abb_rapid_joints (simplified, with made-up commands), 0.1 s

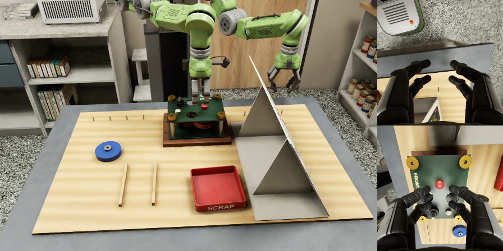R joints -26 17 66 18 44 -126 76, 556 32 146, 0 0 -100, 100 -9 0, 36, tips 18 -26 146, 18 26 147, -18 26 147, -18 -26 147. L joints 28 -15 51 75 58 -145 -74, 417 380 69, -1 0 -100, 24 97 0, 38, tips 18 27 147, 18 -27 147, -18 -27 147, -18 27 147. Torso joints 796. Base. Camera 1405 -113 698, -78 10 -61, 14 99 -2
T_ROB_R: MoveAbsJ [-25.8,16.5,66.3,18.3,44.4,-126.2,75.6], v10, fine, tool0;
T_ROB_R: g_MoveTo 35.5;
T_ROB_R: Set_thumb [18.4,-25.9,146.4];
T_ROB_R: Set_index [18.4,25.6,146.9];
T_ROB_R: Set_middle [-18.4,25.6,146.6];
T_ROB_R: Set_ring [-18.4,-25.5,146.7];
T_ROB_L: MoveAbsJ [28.4,-15.1,51.1,75.2,57.7,-145.1,-74.4], v10, fine, tool0;
T_ROB_L: g_MoveTo 37.7;
T_ROB_L: Set_thumb [18.4,27.0,146.6];
T_ROB_L: Set_index [18.4,-26.6,146.7];
T_ROB_L: Set_middle [-18.4,-26.7,146.7];
T_ROB_L: Set_ring [-18.4,26.6,146.7];
Set_torso [796.2];
Set_base [0.0,0.0,0.0];

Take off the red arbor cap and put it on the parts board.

T_ROB_R: MoveAbsJ [-25.7,16.0,66.4,18.7,44.2,-125.8,75.5], v20, fine, tool0;
T_ROB_R: g_MoveTo 35.8;
T_ROB_R: Set_index [18.4,25.9,147.0];
T_ROB_R: Set_middle [-18.4,25.9,146.6];
T_ROB_R: Set_ring [-18.4,-25.9,146.8];
T_ROB_L: MoveAbsJ [28.4,-15.0,51.0,75.1,57.7,-145.1,-74.5], v10, fine, tool0;
T_ROB_L: g_MoveTo 38.0;
T_ROB_L: Set_thumb [18.4,27.5,146.6];
T_ROB_L: Set_index [18.4,-27.0,146.8];
T_ROB_L: Set_middle [-18.4,-27.0,146.8];
T_ROB_L: Set_ring [-18.4,27.0,146.8];
Set_base [0.1,-0.1,0.0];
